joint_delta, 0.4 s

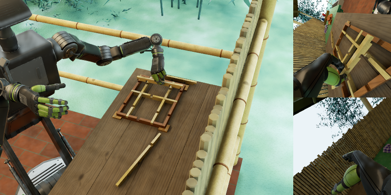R joints 61 20 -30 138 20 -89 117, 448 -25 1297, 49 86 -11, 87 -47 15, 96, tips 15 -12 123, 21 106 124, 4 106 125, -13 107 122, -28 104 102. L joints -18 45 64 69 83 -101 -125, 235 644 845, 44 16 -88, -40 92 -3, 6, tips 15 -36 124, 23 -57 125, 7 -57 125, -10 -41 59, -19 -35 60. Torso joints 428. Base. Camera 1230 -379 1998, -55 50 -66, 69 72 -3

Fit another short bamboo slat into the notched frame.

R501500500500500499500500 L499500492487502503480494t503475489i498515494m499513493r500500499l501500500
